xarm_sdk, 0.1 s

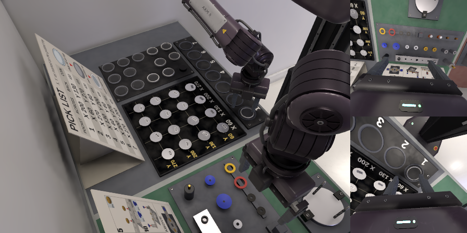R 190 -20 50, 0 0 -100, -70 71 0, 55. L 417 287 236, 0 0 -100, 0 100 0, 110. Base. Camera 658 396 742, -28 -55 -79, -88 47 -2
right.set_servo_cartesian([190.1, -20.2, 49.5, 179.9, -0.2, -135.6])
right.set_gripper_position(426)
left.set_servo_cartesian([417.0, 287.0, 236.1, -179.8, -0.1, -180.0])
left.set_gripper_position(850)
base.move(0.0, 0.0, 0.0)

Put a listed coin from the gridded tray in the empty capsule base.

right.set_servo_cartesian([224.5, -45.7, 57.9, 180.0, -0.2, -136.4])
right.set_gripper_position(403)
left.set_servo_cartesian([417.1, 286.5, 236.2, -179.9, -0.1, -180.0])
base.move(-0.1, -0.2, 0.0)
